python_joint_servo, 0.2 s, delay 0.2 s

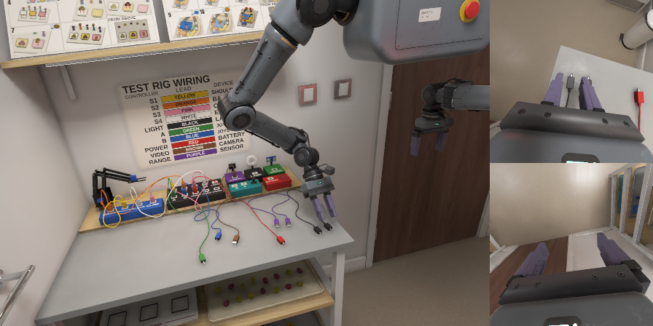R joints -46 -7 8 132 -10 -86 0, 175 -260 961, 0 0 -100, 0 100 0, 94. L joints 20 39 -81 93 -74 -21 144, 62 187 848, -61 -9 -79, -14 99 0, 33. Torso joints 721. Base. Camera -687 553 1431, 90 -13 -41, -19 -98 -10
right.servo_j([-0.795, -0.118, 0.132, 2.304, -0.174, -1.502, -0.003])
right.gripper.move(0.094)
left.servo_j([0.354, 0.689, -1.422, 1.620, -1.288, -0.370, 2.505])
left.gripper.move(0.033)
torso.move(0.721)
base.move(0.000, 0.000, 0.000)

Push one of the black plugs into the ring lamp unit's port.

left.servo_j([0.342, 0.644, -1.435, 1.503, -1.239, -0.363, 2.426])
left.gripper.move(0.026)
